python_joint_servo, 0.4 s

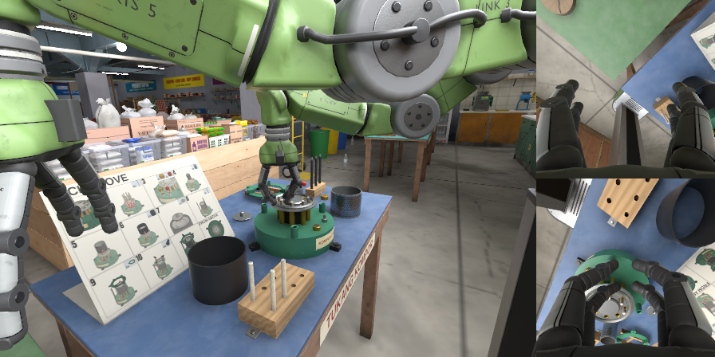R joints -28 -15 53 69 127 138 122, 425 -14 949, 0 -2 -100, 84 55 -1, 17, tips 19 -17 147, 18 17 146, -18 16 146, -18 -16 146. L joints 42 -21 89 44 121 146 -151, 383 472 1059, 0 0 -100, 64 -77 0, 126, tips 18 74 147, 18 -74 147, -18 -74 147, -18 74 147. Torso joints 830. Base. Camera 111 544 1186, 51 -82 -28, -85 -52 -4
right.servo_j([-0.497, -0.258, 0.924, 1.209, 2.211, 2.412, 2.133])
right.gripper.move(0.017)
right.move_thumb(0.019, -0.017, 0.147)
right.move_index(0.018, 0.017, 0.146)
right.move_middle(-0.018, 0.016, 0.146)
right.move_ring(-0.018, -0.016, 0.146)
left.servo_j([0.738, -0.361, 1.552, 0.764, 2.117, 2.554, -2.639])
left.gripper.move(0.126)
left.move_thumb(0.018, 0.074, 0.147)
left.move_index(0.018, -0.074, 0.147)
left.move_middle(-0.018, -0.074, 0.147)
left.move_ring(-0.018, 0.074, 0.147)
torso.move(0.830)
base.move(0.000, 0.000, 0.000)

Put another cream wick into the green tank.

right.servo_j([-0.799, -0.166, 0.807, 1.212, 2.251, 2.369, 2.470])
right.gripper.move(0.018)
right.move_middle(-0.018, 0.017, 0.147)
left.servo_j([0.738, -0.360, 1.556, 0.761, 2.115, 2.557, -2.642])
torso.move(0.829)
